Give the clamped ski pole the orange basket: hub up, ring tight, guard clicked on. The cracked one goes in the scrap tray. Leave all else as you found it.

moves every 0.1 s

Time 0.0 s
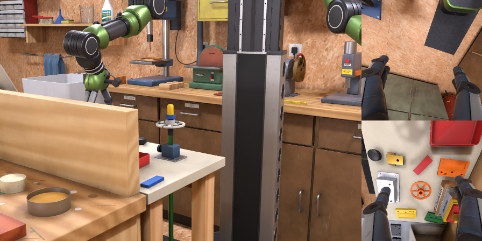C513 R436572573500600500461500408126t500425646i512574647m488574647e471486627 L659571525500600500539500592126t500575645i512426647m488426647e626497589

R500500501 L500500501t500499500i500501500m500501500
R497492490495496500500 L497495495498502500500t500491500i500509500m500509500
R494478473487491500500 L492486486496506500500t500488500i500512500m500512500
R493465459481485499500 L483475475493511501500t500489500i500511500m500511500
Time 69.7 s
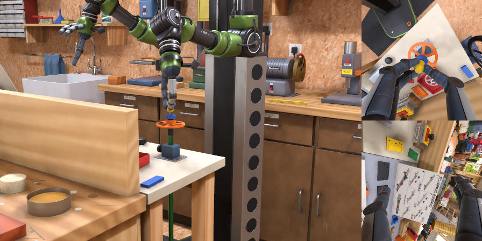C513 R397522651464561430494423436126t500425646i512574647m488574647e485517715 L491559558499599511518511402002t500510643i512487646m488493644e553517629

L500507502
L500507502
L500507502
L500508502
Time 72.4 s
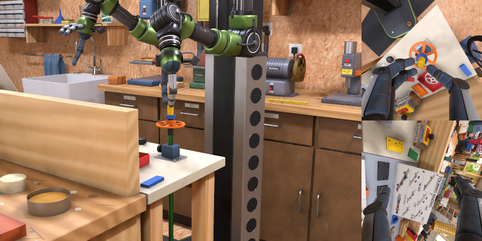C513 R397522651464561430494423436126t500425646i512574647m488574647e485517715 L492554558498599510518511402029t500523644i512474646m488479645e552517629

L510468513t500512501i500492500m500487501
L517474522m500497501
R500501502 L523480528m500501501
L524487530i500501500
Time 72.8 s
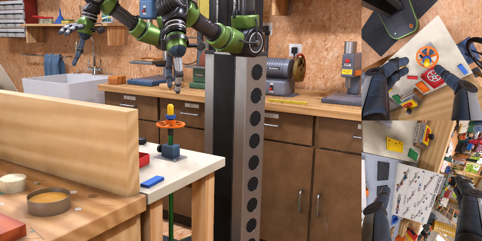C513 R397522651464561430494423436126t500425646i512574647m488574647e485517715 L495545562498599510518510402051t500534645i512466646m488466646e556516632

L522492526
L514497518
hold
hold
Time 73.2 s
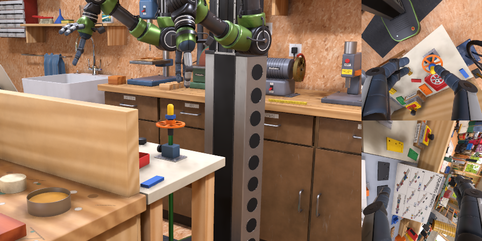C513 R397522651464561430494423436126t500425646i512574647m488574647e485517715 L502542570498599510518510402050t500534645i512467646m488467647e562515636

L500501502
hold
hold
hold
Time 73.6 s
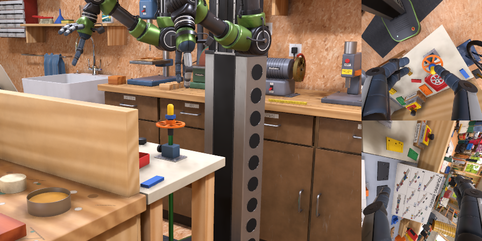C513 R397522651464561430494423436126t500425646i512574647m488574647e485517714 L502542570499599511518511402050t500534645i512467646m488467647e562515637

hold
hold
hold
hold
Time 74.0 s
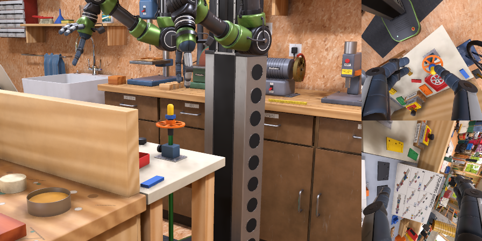C513 R397522651464561430494423436126t500425646i512574647m488574647e485517715 L502542570498599511518511402050t500534645i512467646m488467647e562515637

hold
hold
hold
hold
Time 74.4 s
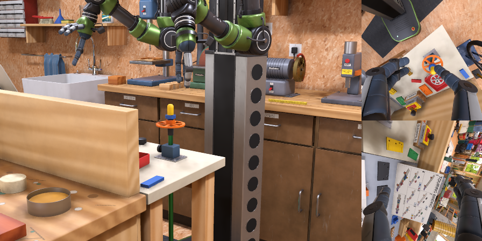C513 R397522651464561430494423436126t500425646i512574647m488574647e485517715 L502542570498599511518511402050t500534645i512467646m488467647e562515637

hold
hold
hold
hold
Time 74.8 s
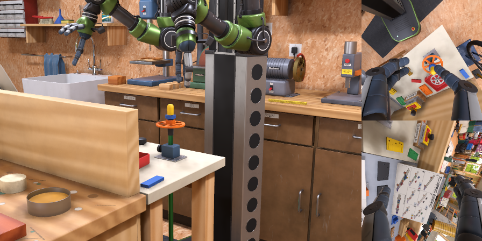C513 R397522651464561430494423436126t500425646i512574647m488574647e485517715 L502542570498599511518511402050t500534645i512467646m488467647e562515637

done
